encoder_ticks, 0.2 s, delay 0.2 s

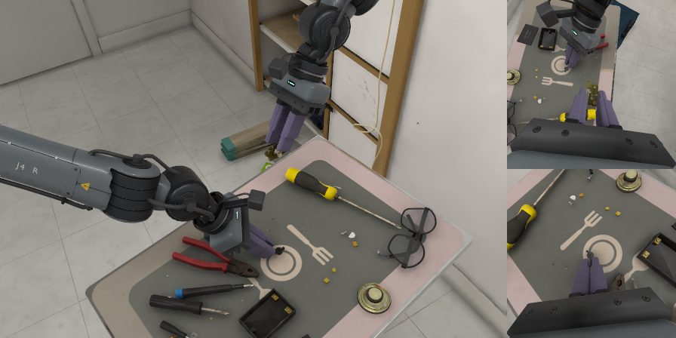R joints 22 11 -75 69 -17 -28 -151, 367 106 18, 24 52 -82, 90 -43 0, 6. L joints 12 70 -63 120 -30 -15 -153, 265 204 155, 13 -52 -85, -98 -17 -5, 21. Torso joints 465. Base. Camera 768 -78 686, -63 28 -72, 48 88 -8
2304,2176,1196,2834,1854,1735,336,6,2182,2842,1331,3414,1705,1875,308,21,465,0,0,2048

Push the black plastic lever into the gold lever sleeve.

2305,2182,1198,2849,1850,1725,340,0,2184,2841,1331,3412,1700,1877,305,0,465,0,0,2048
